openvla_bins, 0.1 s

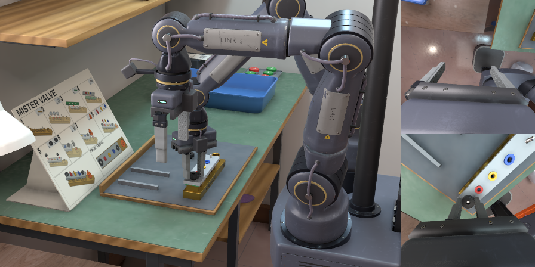R -19 105 1784, -2 93 36, 87 -16 46, 30. L -54 22 1310, -2 93 36, 31 -34 89, 110. Base. Camera 1630, 2 -93 -36

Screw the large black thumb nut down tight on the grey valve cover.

128 128 129 127 169 144 45 128 128 128 128 128 128 255 128 128 128
